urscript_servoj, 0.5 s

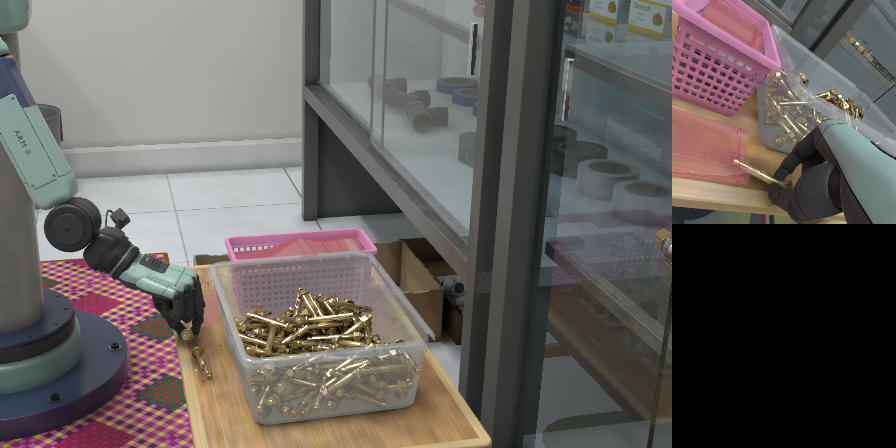R joints 90 116 30 54 -98 -26 16, 331 -462 19, 25 -5 -97, 91 -34 25, 0, tips 15 36 124, 16 55 125, 7 45 63, -10 42 56, -22 42 51. Camera 228 -1834 706, 22 91 -35, 97 -23 2
servoj([1.5711, 2.0251, 0.5154, 0.9344, -1.7083, -0.4480, 0.2725])
rq_move(255)
set_thumb([0.015, 0.036, 0.124])
set_index([0.016, 0.055, 0.125])
set_middle([0.007, 0.045, 0.063])
set_ring([-0.010, 0.042, 0.056])
set_little([-0.022, 0.042, 0.051])

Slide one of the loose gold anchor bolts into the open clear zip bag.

servoj([1.6143, 2.0612, 0.5759, 0.9929, -1.4876, -0.4294, 0.0437])
set_thumb([0.015, 0.034, 0.124])
set_index([0.016, 0.058, 0.125])
set_ring([-0.010, 0.041, 0.056])
set_little([-0.021, 0.041, 0.051])
